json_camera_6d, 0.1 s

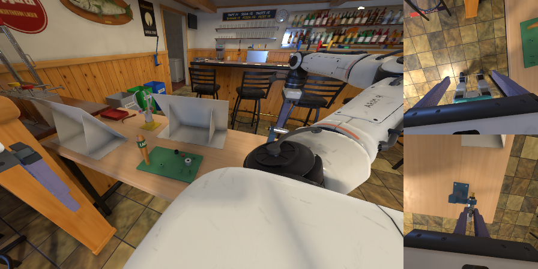R 368 -54 635, 1 83 56, 37 -52 77, 17. L -262 159 187, 0 82 57, 41 -52 75, 128. Base. Head -66 34. Camera 1393, 0 -82 -57
{"right": {"position": [0.368, -0.054, 0.635], "rotation": [-0.927, -0.201, 0.315, 0.374, -0.521, 0.768], "gripper": 0.017}, "left": {"position": [-0.262, 0.159, 0.187], "rotation": [-0.913, -0.231, 0.336, 0.407, -0.517, 0.753], "gripper": 0.128}, "base": [0.000, 0.000, 0.000], "head": [-1.150, 0.601]}

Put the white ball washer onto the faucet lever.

{"right": {"position": [0.368, -0.054, 0.635], "rotation": [-0.927, -0.202, 0.315, 0.374, -0.521, 0.767], "gripper": 0.035}, "left": {"position": [-0.262, 0.159, 0.187], "rotation": [-0.913, -0.231, 0.336, 0.407, -0.517, 0.753], "gripper": 0.128}, "base": [0.000, 0.000, 0.000], "head": [-1.149, 0.601]}
